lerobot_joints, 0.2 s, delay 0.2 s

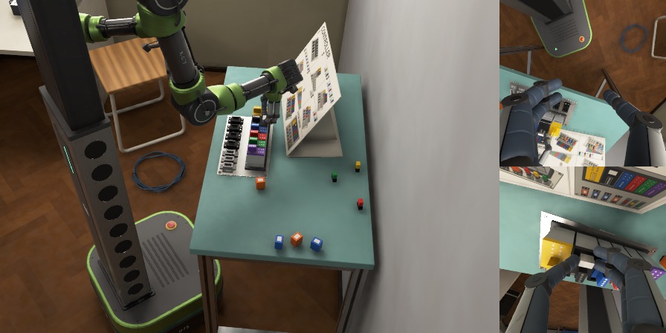R joints -6 5 81 42 -81 109, 468 -100 95, -17 5 -98, -26 -97 -1, 20, tips 0 -13 146, 12 24 147, -12 22 148. L joints -39 -31 130 -38 -105 -82, 258 154 200, 2 -7 -100, 40 91 -5, 61, tips 0 39 146, 12 -39 147, -12 -39 147. Torso joints 827. Base. Camera -328 -1217 1303, 37 57 -73, 84 -54 1
{"right_j1.pos": -5.7, "right_j2.pos": 5.0, "right_j3.pos": 80.6, "right_j4.pos": 41.6, "right_j5.pos": -80.8, "right_j6.pos": 109.4, "right_grip.pos": 16, "right_thumb_x.pos": 0.0, "right_thumb_y.pos": -13.4, "right_thumb_z.pos": 146.3, "right_index_x.pos": 11.5, "right_index_y.pos": 24.2, "right_index_z.pos": 146.8, "right_middle_x.pos": -11.5, "right_middle_y.pos": 22.5, "right_middle_z.pos": 147.6, "left_j1.pos": -39.2, "left_j2.pos": -30.8, "left_j3.pos": 130.3, "left_j4.pos": -37.5, "left_j5.pos": -104.6, "left_j6.pos": -81.7, "left_grip.pos": 48, "left_thumb_x.pos": 0.0, "left_thumb_y.pos": 39.2, "left_thumb_z.pos": 145.5, "left_index_x.pos": 11.5, "left_index_y.pos": -38.5, "left_index_z.pos": 146.7, "left_middle_x.pos": -11.5, "left_middle_y.pos": -38.6, "left_middle_z.pos": 147.0, "t1.pos": 826.9, "forward.pos": 0.0, "left.pos": 0.0, "turn_left.pos": 0.0}

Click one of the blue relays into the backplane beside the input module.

{"right_j1.pos": -5.2, "right_j2.pos": 3.6, "right_j3.pos": 92.6, "right_j4.pos": 41.3, "right_j5.pos": -88.7, "right_j6.pos": 116.3, "right_grip.pos": 44, "right_thumb_x.pos": 0.0, "right_thumb_y.pos": -34.5, "right_thumb_z.pos": 145.6, "right_index_x.pos": 11.5, "right_index_y.pos": 38.8, "right_index_z.pos": 146.9, "right_middle_x.pos": -11.5, "right_middle_y.pos": 35.0, "right_middle_z.pos": 146.9, "left_j1.pos": -39.2, "left_j2.pos": -30.8, "left_j3.pos": 130.3, "left_j4.pos": -37.5, "left_j5.pos": -104.5, "left_j6.pos": -81.7, "left_grip.pos": 48, "left_thumb_x.pos": 0.0, "left_thumb_y.pos": 39.3, "left_thumb_z.pos": 145.5, "left_index_x.pos": 11.5, "left_index_y.pos": -38.4, "left_index_z.pos": 146.7, "left_middle_x.pos": -11.5, "left_middle_y.pos": -38.7, "left_middle_z.pos": 147.0, "t1.pos": 826.9, "forward.pos": -0.1, "left.pos": -0.1, "turn_left.pos": 0.0}
